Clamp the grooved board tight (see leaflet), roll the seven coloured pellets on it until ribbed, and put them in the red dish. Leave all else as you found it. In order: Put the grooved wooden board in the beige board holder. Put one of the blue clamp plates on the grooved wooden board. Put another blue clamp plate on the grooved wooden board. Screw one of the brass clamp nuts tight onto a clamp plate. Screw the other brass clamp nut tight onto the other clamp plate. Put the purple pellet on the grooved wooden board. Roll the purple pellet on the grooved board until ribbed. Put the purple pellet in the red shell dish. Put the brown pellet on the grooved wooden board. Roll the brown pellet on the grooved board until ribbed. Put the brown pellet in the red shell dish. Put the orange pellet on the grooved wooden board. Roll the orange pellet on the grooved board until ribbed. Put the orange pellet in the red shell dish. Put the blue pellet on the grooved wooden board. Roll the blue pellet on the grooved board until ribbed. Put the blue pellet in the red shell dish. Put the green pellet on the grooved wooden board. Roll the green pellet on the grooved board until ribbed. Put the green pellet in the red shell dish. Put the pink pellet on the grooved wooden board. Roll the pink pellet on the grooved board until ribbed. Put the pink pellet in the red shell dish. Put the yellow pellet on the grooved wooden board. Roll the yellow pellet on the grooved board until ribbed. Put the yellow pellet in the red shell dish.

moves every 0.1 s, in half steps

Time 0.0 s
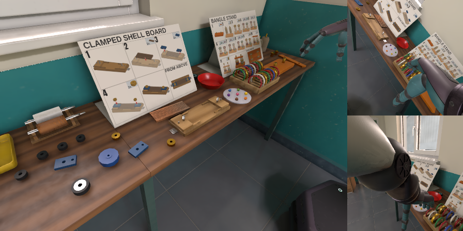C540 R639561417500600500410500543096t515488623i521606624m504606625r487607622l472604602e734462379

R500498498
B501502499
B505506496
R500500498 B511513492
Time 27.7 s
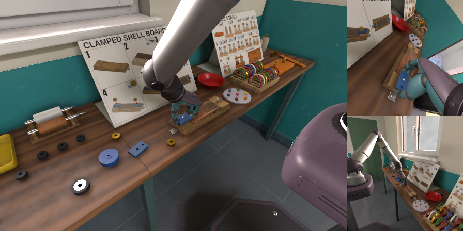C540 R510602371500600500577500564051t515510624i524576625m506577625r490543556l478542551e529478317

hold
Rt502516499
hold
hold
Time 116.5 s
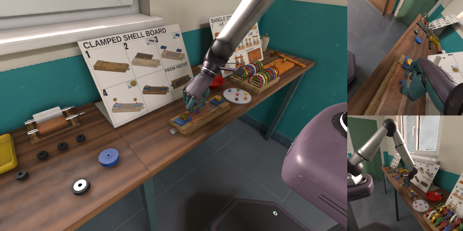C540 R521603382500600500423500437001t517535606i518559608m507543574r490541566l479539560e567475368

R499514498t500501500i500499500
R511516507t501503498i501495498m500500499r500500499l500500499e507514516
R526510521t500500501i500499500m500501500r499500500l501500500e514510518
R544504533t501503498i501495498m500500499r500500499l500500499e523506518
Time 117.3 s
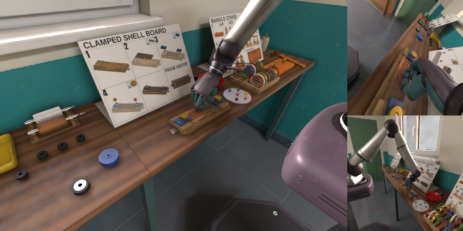C540 R530605390500600500423500437000t518539605i519553607m507543573r490540565l479539559e572477373

R499500496t500499501i499504502r500500501l500500501
R468500472
R450500457
R445498454
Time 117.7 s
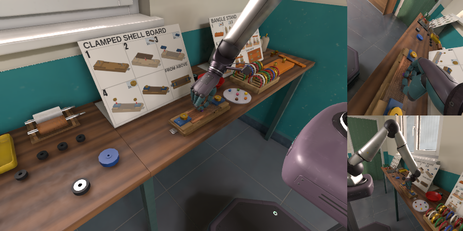C540 R528605388500600500423500437000t518538606i518557608m507543574r490540566l478539560e570477372

R450498457
R474498478
R506498501i500499499e507502504
R535500525
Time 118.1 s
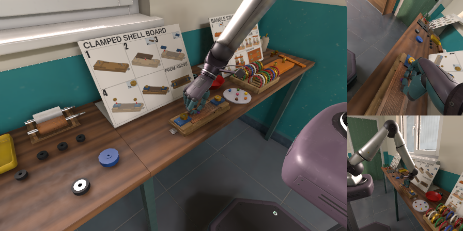C540 R522605383500600500423500437000t518538606i518557608m507543574r490540566l478539560e568476370

R552500539
R555500544
R552498541
R537492527
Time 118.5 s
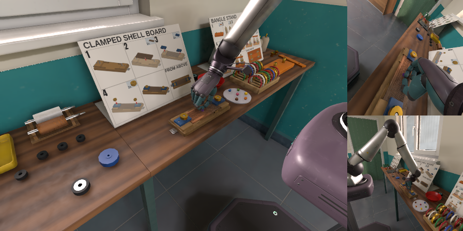C540 R530605390500600500423500437000t518538606i519556607m507543574r490540566l478539560e572477373

R516482510i500500501
R481480483
R445486454e480486479
R437500446
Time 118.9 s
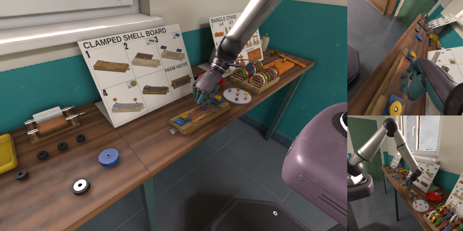C540 R529603389500600500423500437000t518538606i519556608m507543574r490540566l478539560e571475371

R452514460
R490518491
R524512518
R548504538
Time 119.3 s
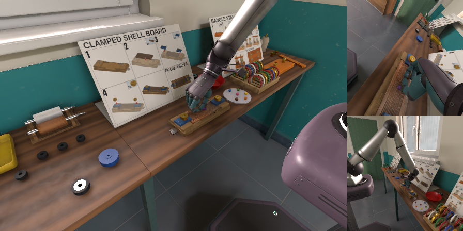C540 R525605385500600500423500437000t518538606i519556608m507543574r490540566l478539560e569476371

R559500545
R541500528
R506500501
R474500478
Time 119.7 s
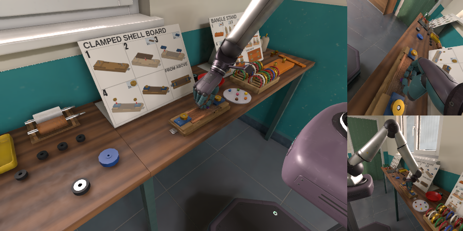C540 R532605390500600500423500437000t518538606i519556608m507543574r490540566l478539560e572477373

R457498465t500497500i500502499e483496492
R464492469t500496500i500503499
R482482481
R504478509t500494500i499506500
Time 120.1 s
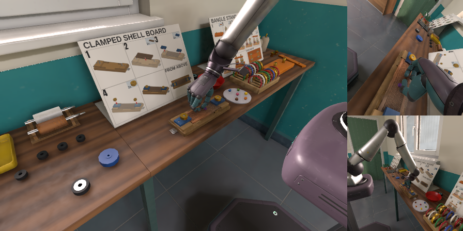C540 R526604386500600500423500437001t518535606i519559607m507543574r490540566l478539560e570476371

R520478536t500495501
R523486540t500497500
R518492529
hold
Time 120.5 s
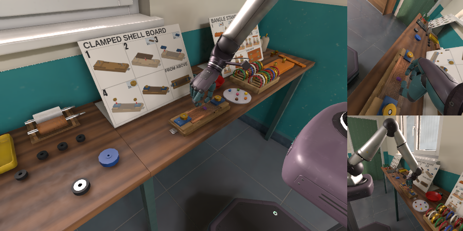C540 R528602391500600500423500437008t518530606i518564608m507543574r490540566l478539560e571475371

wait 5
R500498498
hold
hold
R506508491
R512516484500498500500
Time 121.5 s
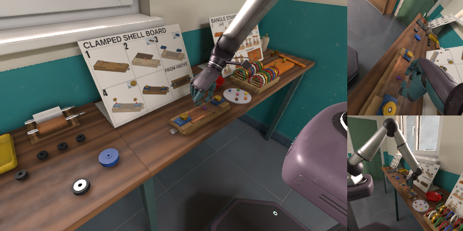C540 R529602391500600500423500437008t518531606i518564608m507543574r490540566l478539560e571475371

R512526482
R509528488t500505500i501495500
R504522493
R503512497
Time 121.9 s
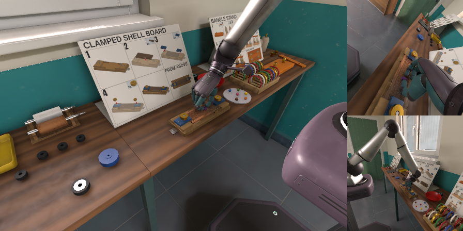C540 R530606389500600500423500436003t518534606i518560608m507543574r490540566l478539560e571477373

Ri500498500
hold
Rt500498500i500498500m499500499
Ri500498499m500500498r500500498l501500498
Rt500499499m500500497
R500496498i500498500r500500497
